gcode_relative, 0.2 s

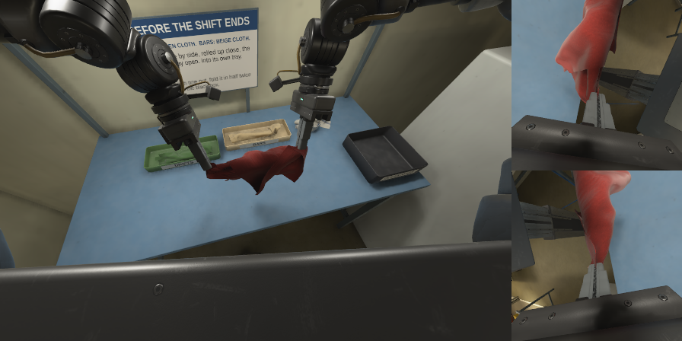R 407 -136 338, -44 9 -89, 89 18 -42, 2. L 358 104 336, -37 -28 -89, -89 -17 42, 3. Base. Head -3 57. Camera 119 -3 670, 54 -3 -84, -5 -100 0

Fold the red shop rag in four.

T1 G91 G1 X19.4 Y1.5 Z-27.5 A1.4 B-4.6 C-0.5 S0.0
T2 G91 G1 X18.9 Y5.3 Z-28.1 A1.8 B-4.7 C-0.3 S0.6
